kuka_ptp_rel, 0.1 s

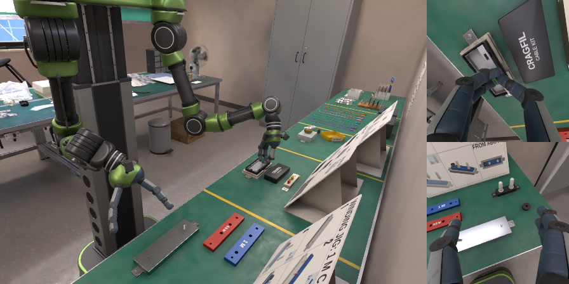R joints 16 -23 139 44 -72 73, 468 -254 144, 74 -19 -65, -26 -97 -1, 126, tips 0 -75 146, 12 74 147, -12 74 147. L joints 26 13 102 32 -101 131, 504 372 60, -16 -2 -99, 81 -57 -12, 0, tips 0 7 145, 12 -4 146, -12 -9 147. Torso joints 591. Base. Camera 902 -555 596, -54 73 -43, 79 61 5

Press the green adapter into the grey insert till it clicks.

L: PTP_REL {A1 0.04, A2 0.01, A3 -0.12, A4 0.01, A5 0.03, A6 0.03}
L: GRIP(0.6)
